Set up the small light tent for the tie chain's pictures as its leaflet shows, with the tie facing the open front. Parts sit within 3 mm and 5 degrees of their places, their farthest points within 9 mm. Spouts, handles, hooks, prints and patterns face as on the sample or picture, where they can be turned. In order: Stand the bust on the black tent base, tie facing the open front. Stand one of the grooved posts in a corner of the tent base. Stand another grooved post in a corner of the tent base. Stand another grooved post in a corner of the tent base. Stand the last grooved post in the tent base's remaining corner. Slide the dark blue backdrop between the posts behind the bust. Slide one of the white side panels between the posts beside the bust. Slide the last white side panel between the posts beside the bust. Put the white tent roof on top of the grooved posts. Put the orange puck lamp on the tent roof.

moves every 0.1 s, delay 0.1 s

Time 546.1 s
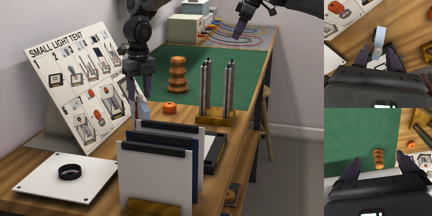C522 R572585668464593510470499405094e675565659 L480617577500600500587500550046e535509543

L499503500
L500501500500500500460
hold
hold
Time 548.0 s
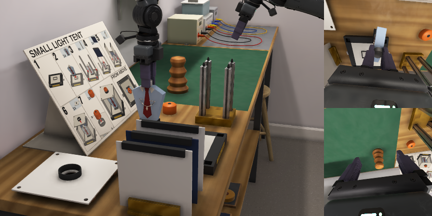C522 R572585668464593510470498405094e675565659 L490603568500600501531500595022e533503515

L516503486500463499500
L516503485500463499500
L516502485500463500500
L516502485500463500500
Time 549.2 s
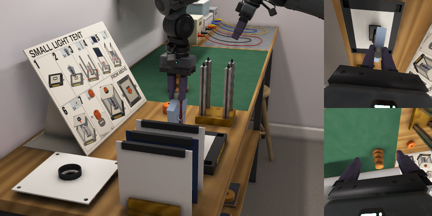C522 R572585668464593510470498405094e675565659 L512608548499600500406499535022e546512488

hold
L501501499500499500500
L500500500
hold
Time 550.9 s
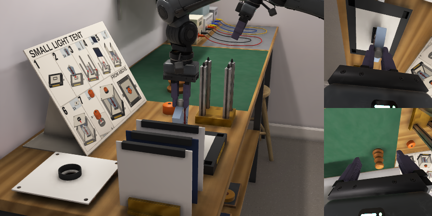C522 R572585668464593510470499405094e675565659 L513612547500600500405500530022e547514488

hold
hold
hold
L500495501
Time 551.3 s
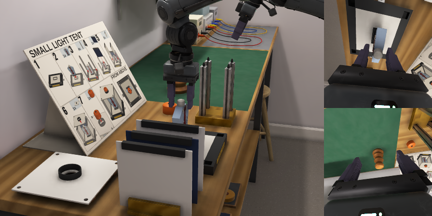C522 R572585668464593510470499405094e675565659 L513612546500600500405500530045e547514488

L501488502
L503482510
L508479524e490489510
L513480537e482482520
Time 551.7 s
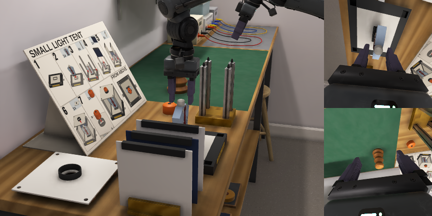C522 R572585668464593510470499405094e675565659 L513607548499600500405499530045e546513488

L515483543500500500500e479479527
L517486545500500500497e478478535
L517487547e480481539
L517487547500500500497e483483541
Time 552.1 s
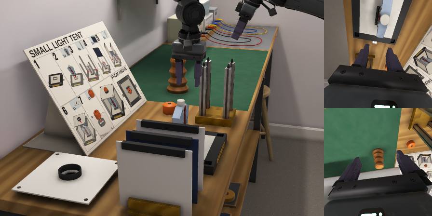C522 R572585668464593510470499405094e675565659 L521599568499600500405499530045e536502504

L518487547e486484542
L517488546e489485544
L516488546e492488545
L515489543e495486543
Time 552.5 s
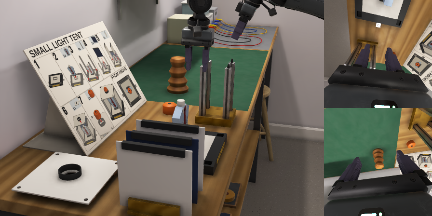C522 R572585668464593510470499405094e675565659 L528594586499600500405499530042e532497519

L514491537e498489537
L510493528e500495527
L507498518e501501517
L504499510e501502509
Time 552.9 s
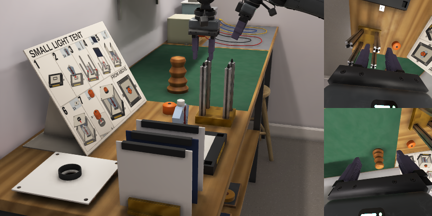C522 R572585668464593510470499405094e675565659 L534590602499600500405499530042e531493535

Le500500503
hold
L500500500
hold
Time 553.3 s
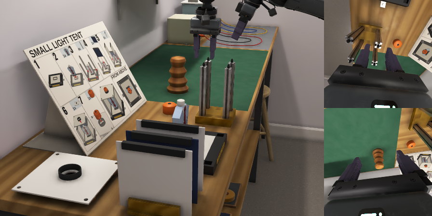C522 R572585668464593510470499405094e675565660 L535590605499600500405499530042e531493537

hold
L499508500
L499517500499501499500
L500527499
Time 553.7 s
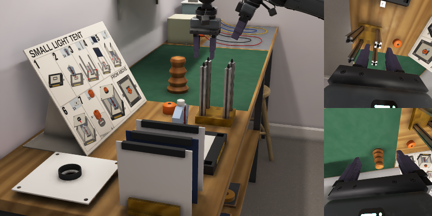C522 R571585668464593510470499405094e675565660 L534591605499600501405499530042e531494537

L500533499
L500532499
L500526500500500500460
L500518500500501500460
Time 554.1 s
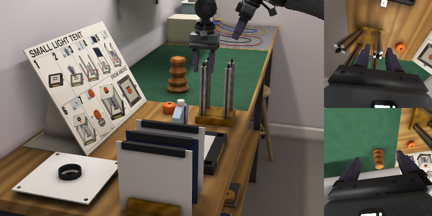C522 R572585668464593510470499405094e675565660 L534606605500600499405500531042e533503540

L500511500501500500460
hold
hold
L500500500500500500469
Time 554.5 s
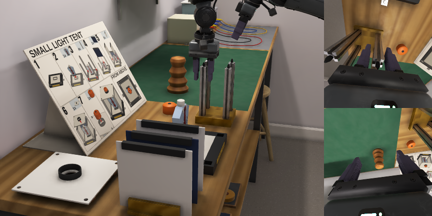C522 R572585668464593510470499405094e675565660 L534610605500600500405500531031e533505540

hold
hold
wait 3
L500492500
L500482500
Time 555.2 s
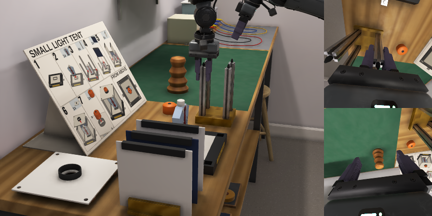C522 R572585668464593510470499405094e675565659 L534610604500600500405500531024e533504540

L496472497e495479495
L492469492e495477489
L483477480
L476489470
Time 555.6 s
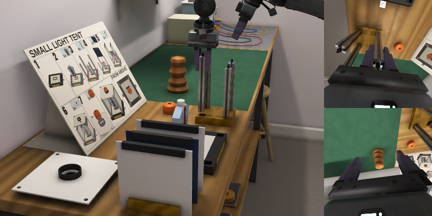C522 R572585668464593510470499405094e675565659 L533599603500600500405500531024e531498537

L473497463
L471500460
L471502458
L472503457e503493469
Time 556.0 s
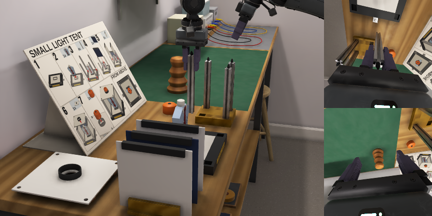C522 R572585668464593510470498405094e675565659 L521597588500600500405500531024e531495523

L473502456
L473502456
L474502457
L474503457499500501500
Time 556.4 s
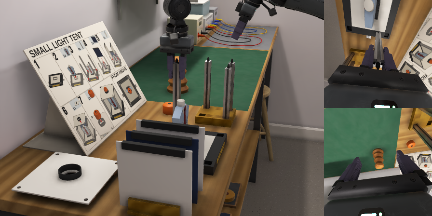C522 R572585668464593510470498405094e675565659 L508598567500600500405500531024e533492507

L473503456
L474503456e506496482
L474503457e505495486
L475504458
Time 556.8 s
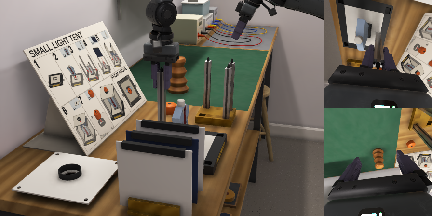C522 R572585668464593510470498405094e675565659 L497599550500600499405500531024e535491500

L478505462
L482506470
L488507480
L493506488
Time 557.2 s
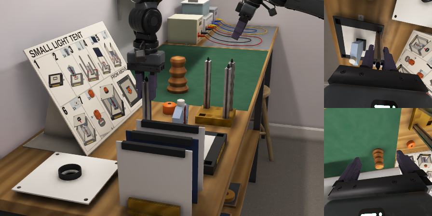C522 R572585668464593510470499405094e675565659 L487602533500600499405500531024e537492496

L497503495
hold
hold
L500500500
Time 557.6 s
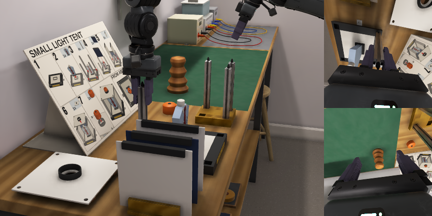C522 R572585668464593510470499405094e675565659 L486603531500600499405500531024e537493496

hold
L500501500
L501503500
L501504500
L500504500
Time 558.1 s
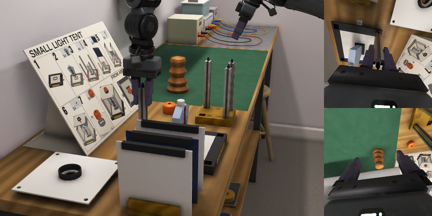C522 R572585668464593510470499405094e675565659 L486604531500600499405500531024e537493497

L500504500
L500505500
L500505500
L500505500
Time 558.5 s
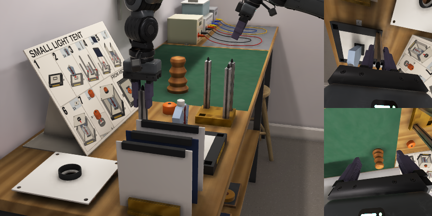C522 R572585668464593510470499405094e675565659 L486606531500600499405500531024e537495497

L500506500
L500507500
L500507500
L500506500
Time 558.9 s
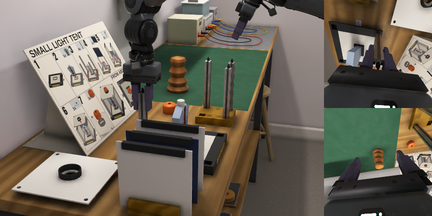C522 R572585668464593510470499405094e675565659 L486608531500600499405500531024e537496498

L500506500501499500500
L500507499
L500507500500499500500
L500506500
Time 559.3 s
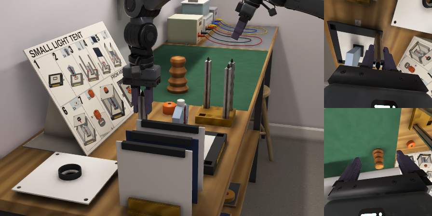C522 R571585668464593510470499405094e675565659 L485610530501600500405501530024e537497499

L501506500
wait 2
L501503500
L501501500500500501519
L501500500
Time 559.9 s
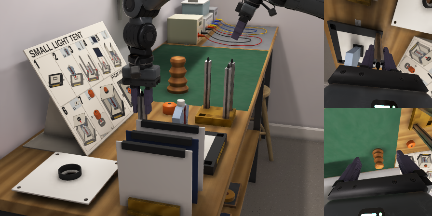C522 R571585668464593510470499405094e675565659 L485610531501600500404501530024e537497499

hold
hold
hold
hold
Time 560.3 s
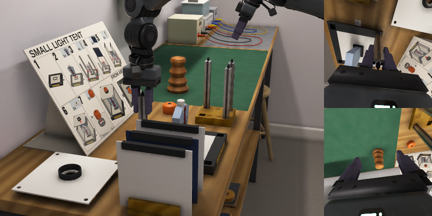C522 R572585668464593510470499405094e675565659 L486610531500600500404500530038e537497498

L500499500
L500492502
L502484507
L505476519
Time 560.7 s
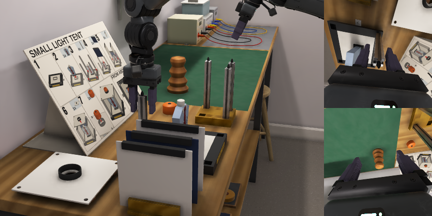C522 R572585668464593510470499405094e675565659 L486608531500600500404500529043e537496498

L510473531e496485504
L516474538e496485506
L522478539e496488507
L529483539e497493506
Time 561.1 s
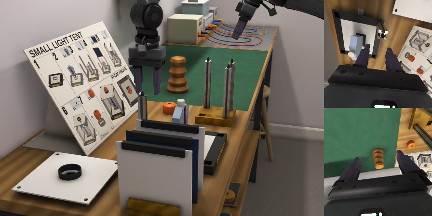C522 R571585668464593510470499405094e675565659 L490597543500600500404500530043e536490499

L533487538e497495507
L537491536
L538494535
L540496533
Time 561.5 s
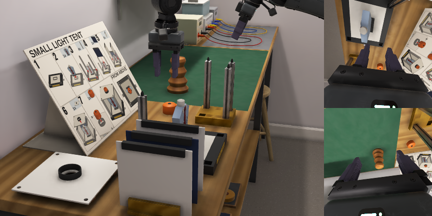C522 R572585668464593510470499405094e675565659 L506591561500600500404500530043e534488503

L540496533
L541497533500501499500e494502520
Re500501498 L541498532e494501522
L541497531e495504524
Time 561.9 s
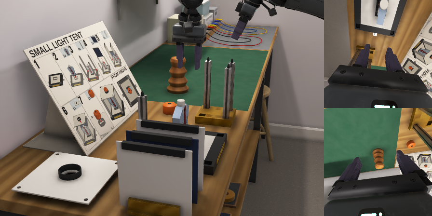C522 R572585668464593510470499405094e675565660 L522589573500600500405500530043e533489508

Re500498497 L541498531e495504528
L541500532
L540500531
L536500528e498497537
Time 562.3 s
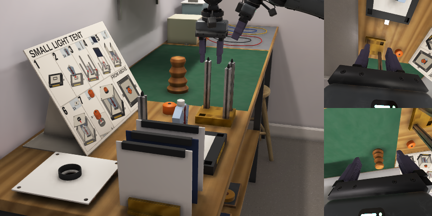C522 R572585668464593510470499405094e675565659 L543589589500600500405500530043e530492525

Re499500500 L530502523e499492534
L520503516
L512503509
L505502504
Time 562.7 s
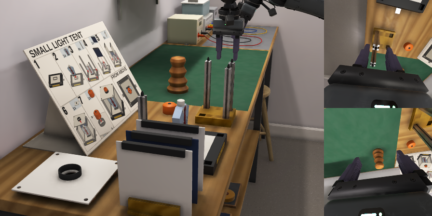C522 R572585668464593510470499405094e675565659 L554589597500600500405500530043e530490535

L501501501
hold
hold
L499508501
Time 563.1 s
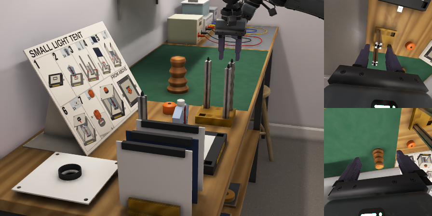C522 R572585668464593510470499405094e675565659 L555590598500600500405500530043e531491536

L499517501
L500527500
L499533500
L500532500
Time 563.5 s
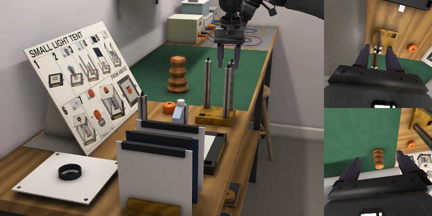C522 R572585668464593510470499405094e675565659 L555599598501600500405501530043e531495537

L500526500500500501460
L500517500501500501460e502508503
L500510500501500500460
L499504500
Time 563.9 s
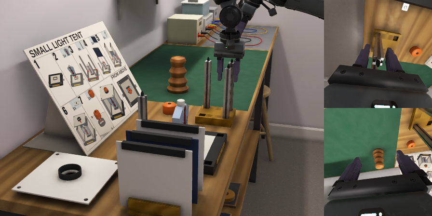C522 R572585668464593510470499405094e675565659 L555609598500600500405500530043e533503538

L500502500
L501500500500500500467
hold
L500500500
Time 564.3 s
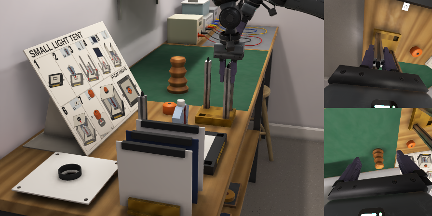C522 R572585668464593510470499405094e675565659 L555609598500600500405500530024e533503538

hold
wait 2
L500491500
L500480499
L498472494
